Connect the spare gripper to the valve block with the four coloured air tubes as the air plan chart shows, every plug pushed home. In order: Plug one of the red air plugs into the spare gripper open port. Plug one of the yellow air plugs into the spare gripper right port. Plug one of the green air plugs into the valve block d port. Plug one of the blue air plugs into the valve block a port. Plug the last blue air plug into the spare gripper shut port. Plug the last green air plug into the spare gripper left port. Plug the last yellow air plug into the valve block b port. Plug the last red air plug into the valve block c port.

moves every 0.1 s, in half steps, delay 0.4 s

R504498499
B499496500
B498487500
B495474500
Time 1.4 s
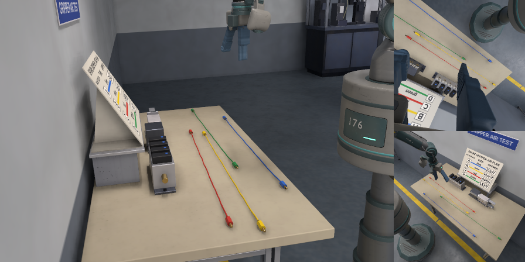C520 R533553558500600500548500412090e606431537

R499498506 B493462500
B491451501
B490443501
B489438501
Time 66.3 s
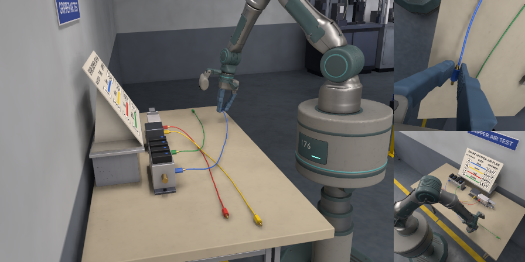C520 R517628662480598494407479470012e574489628

R454498460500460500500
R455496461498460501500
R455498461498460501500
R455496461498460501500
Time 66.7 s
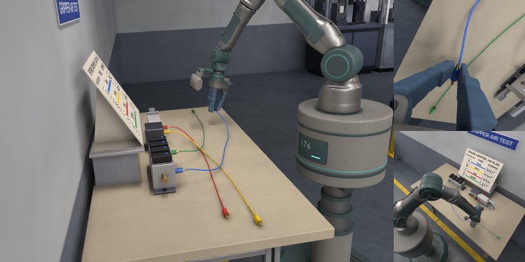C520 R508627655482598489418479447012e570491626

R455496461500460500500
R455496461500460500500
R454498460498460501500
R455500461498462501500
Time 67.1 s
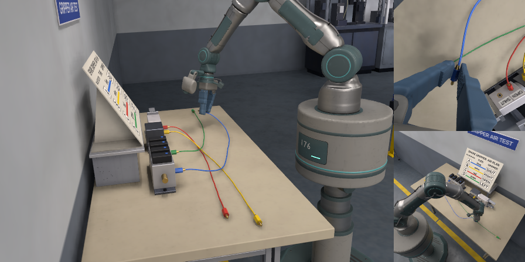C520 R496627646487598483440479423012e562496622

R456502463501460502500
R455506464501460502500
R453510465498460501500
R452514471498462501500
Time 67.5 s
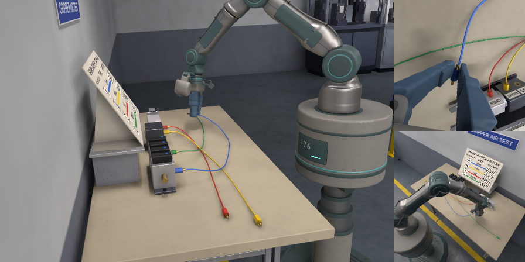C520 R486627638493598480465479409012e555501618

R453514478498462501500
R458510482501464502500
R466506488501474502500
R477500493500484500500
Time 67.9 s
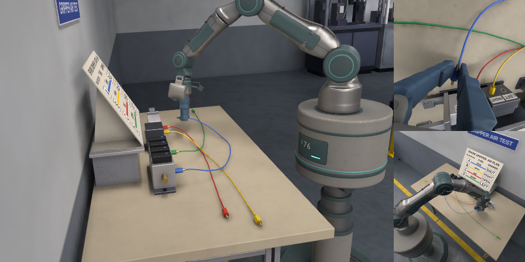C520 R476629630499598479493479403012e547510615

R486498495500492500500
R493498498
hold
hold
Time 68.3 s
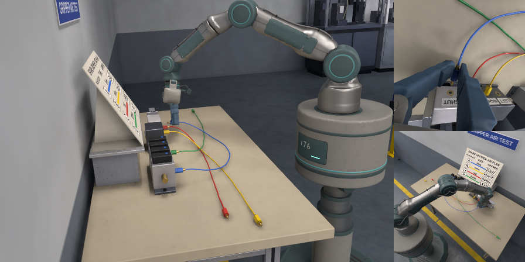C520 R467632627503598479515479404012e541519614

hold
hold
hold
R496498498499498498500
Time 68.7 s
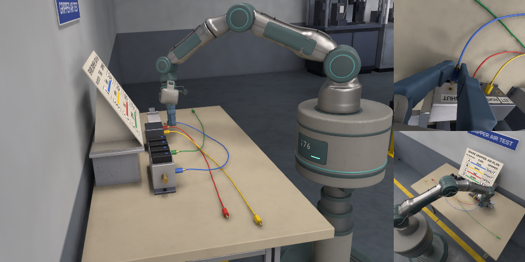C520 R465632627504598479518479404012e541520614

R488498497500496497500
R485498497
R489498496502500499500
R492496496
R492498496
R492498496
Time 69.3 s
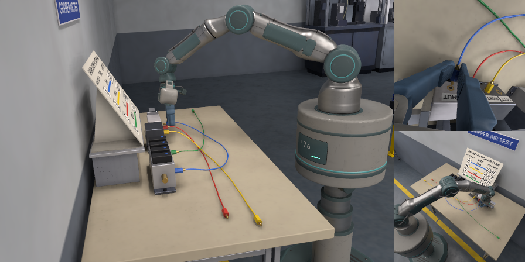C520 R463632627506598479519478404012e539523613

R490498497
R486498495
R482496496
R484496495
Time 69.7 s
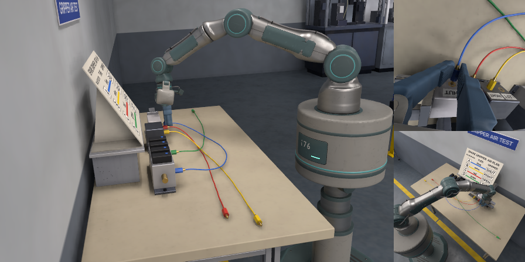C520 R461632626506598479519479404012e538526613

R482498496
R485498497
hold
R496498498
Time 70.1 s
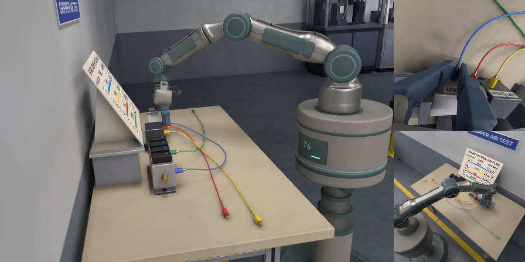C520 R459632626507598479518478404012e537529613

R500498500
R506498501
R508496501
hold
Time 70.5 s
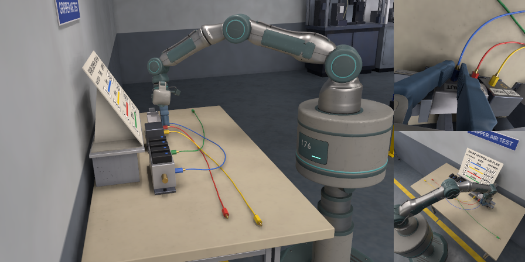C520 R458632626507598479518478404012e536530613

hold
R507496499500500500510
R507496499500500500508
hold
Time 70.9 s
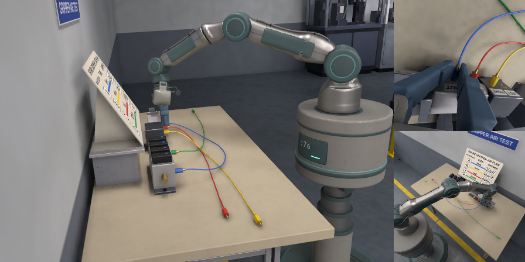C520 R458632626506598480519479404012e537528613

hold
hold
R503498500
hold
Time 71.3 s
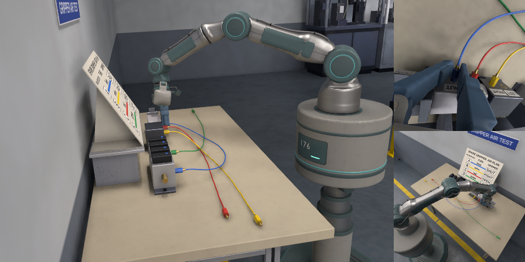C520 R459632626506598480519479404022e537527613

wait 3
R503494500
R503488500
R508476501
R515466503500502500500
R526466508500510500500
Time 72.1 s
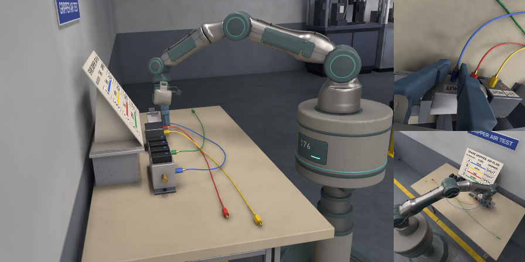C520 R459632626506598479519479404020e537527613

R538472516500518500510
R546480533500528500500
R549488548500534500500
R545494561500538500500
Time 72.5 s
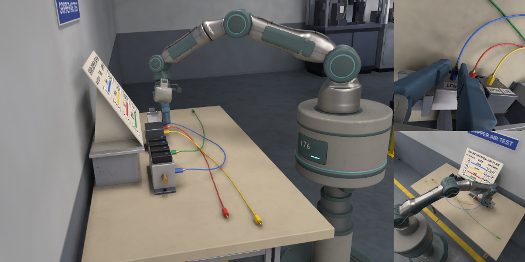C520 R460628627505598479517479404020e540522613

R539496571500538500500
R530498575500538500500
R525498574501536502500
R519496574501536502500
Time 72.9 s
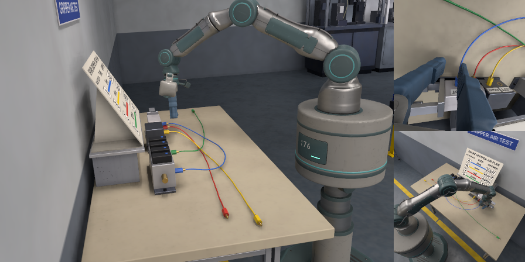C520 R470625634501598479497479402030e546513618

R518496572500538500500
R516496573500538500500
R517498575501538502500
R517496575501538502500
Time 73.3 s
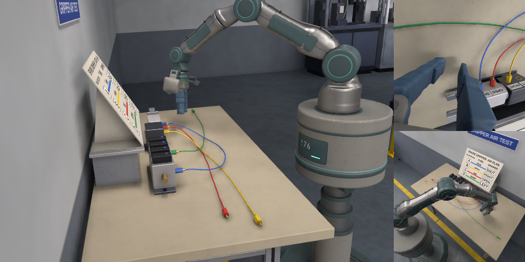C520 R475625648495598479473479406030e550511624

R517496575501536502500
R516498573503536500500
R517500575503538500500
R516500573501538502500
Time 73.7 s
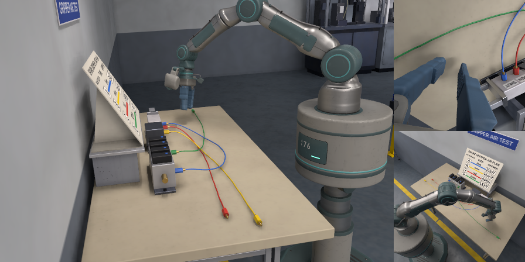C520 R478625666489598481445478419030e555513633

R517502575501538502500
R518508572500538500500
R516514566502536499500
R514518557503536500500
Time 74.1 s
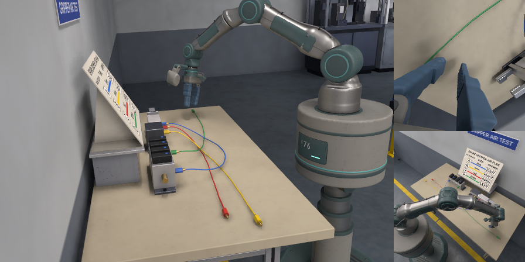C520 R482625682484598486425479437030e558515640

R511516547503536500500
R510512535501534502500
R507510522501526502500
R505504509501516502500
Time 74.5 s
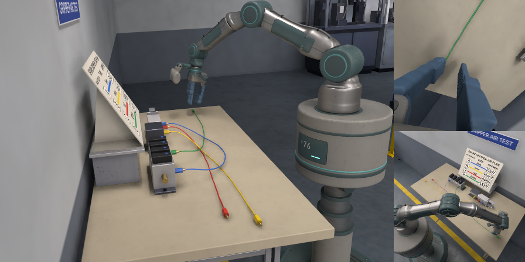C520 R484628697481598490411479460030e560521646

R502500503503508500500
hold
hold
hold
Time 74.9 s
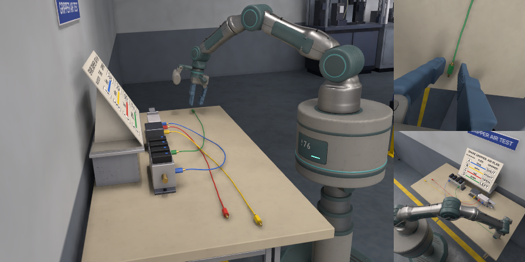C520 R486631703479598495405479479030e560522648

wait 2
R501516507500496500490
R497536515499494498500
R498544514
R501536507500498500500
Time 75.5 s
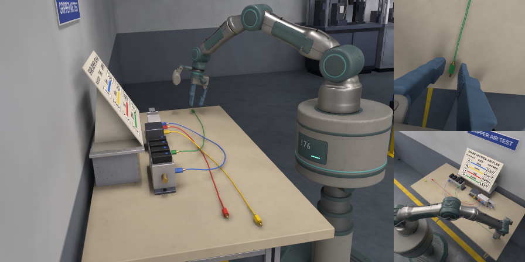C520 R486631704479598497404479482030e560522648

R504526502
R503520500
hold
hold
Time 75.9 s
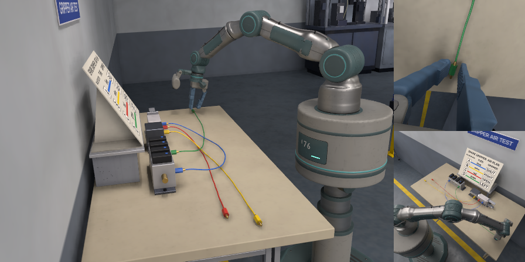C520 R485639706480598495404480479020e559531651

R503500498
R503498498500500500480
hold
hold
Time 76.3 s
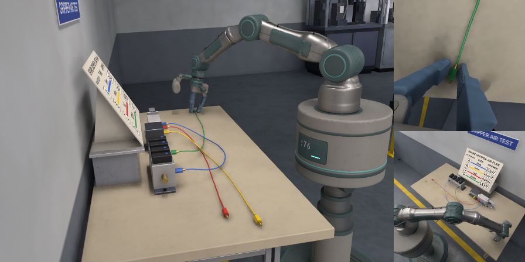C520 R485642707480598495404479479020e558533651

hold
hold
hold
hold
hold
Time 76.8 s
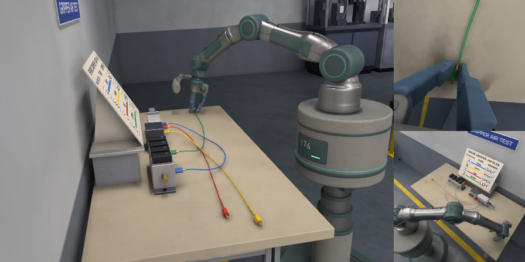C520 R485642707480598495404480479012e558532651

R503494500
R503486498498496501500
R503466490498488501500
R503448480500480500500
R501438459500472500500
R503442435500466500500
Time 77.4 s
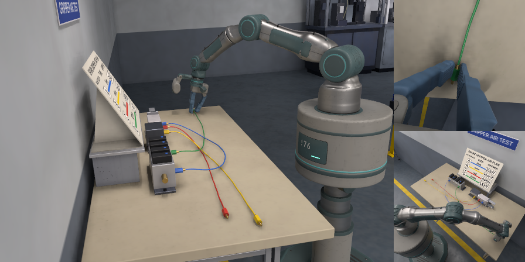C520 R485642706480598495405479478012e558532651

R500452412500464500500
R501466396500466500500
R499482387499466498500
R500492386499466498500
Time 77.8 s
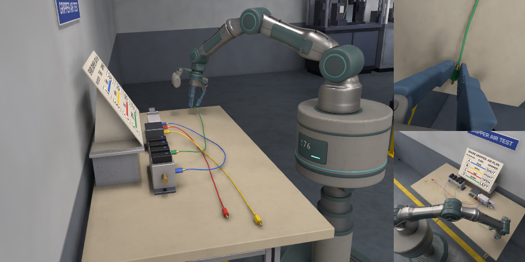C520 R485631698481598491411479460012e559522647

R500498386497466500500
R500496386497466500500
R499496384499464498500
R499496384500464500500
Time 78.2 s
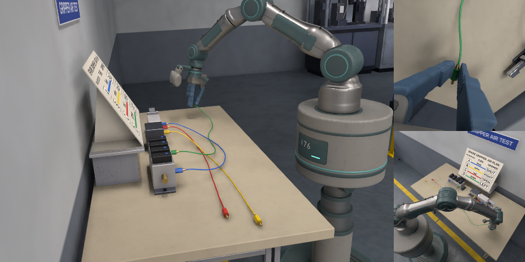C520 R484627676484598488424480439012e558510636

R499498384498466501500
R500496386497466500500
R500496386499466498500
R500498386500466500500
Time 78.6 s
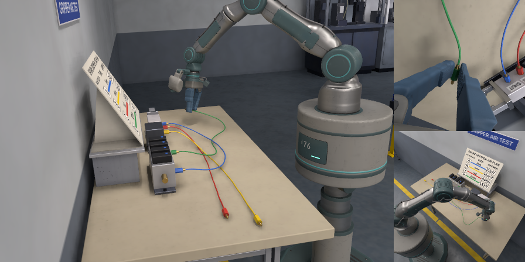C520 R483627652488598484442480421012e556504625

R500498386498466501500
R502498388497466500500
R500502392497466500500
R495506395498466501500
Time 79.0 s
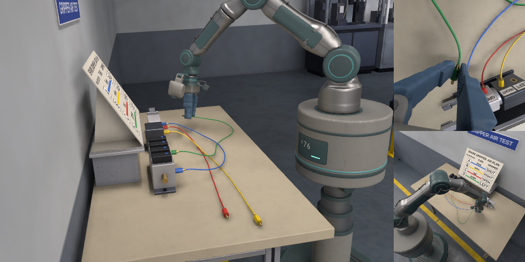C520 R483627627492598482463480409012e554499613

R487510409500466500500
R481512423500466500500
R474514444497466500500
R472512461497468500500
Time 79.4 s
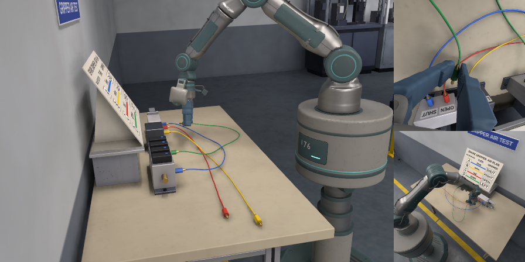C520 R482628604497598480487479403012e551499602

R473506478498478501500
R477500490501486502500
R486498495
R495498496
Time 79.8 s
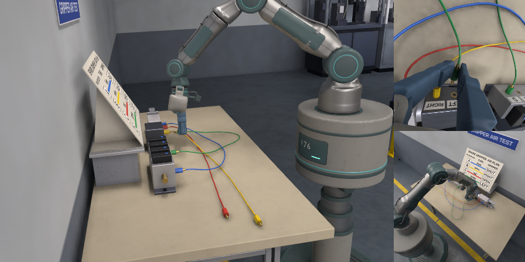C520 R477631593503598479509479403012e547503596

R500498497498500501500
hold
hold
hold
